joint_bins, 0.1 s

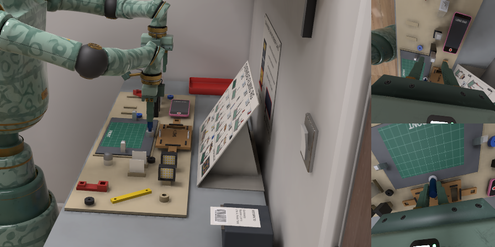R joints 79 4 -91 70 105 -98 97, 494 18 91, 0 1 -100, 0 100 1, 18. L joints 78 42 -71 98 120 -122 5, 494 219 197, 0 0 -100, 100 0 0, 44. Torso joints 357. Base. Camera 655 -1549 741, -3 92 -39, 100 5 4

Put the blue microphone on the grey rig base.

127 128 128 128 127 129 128 1 128 128 128 128 128 128 128 102 128 128 128 128
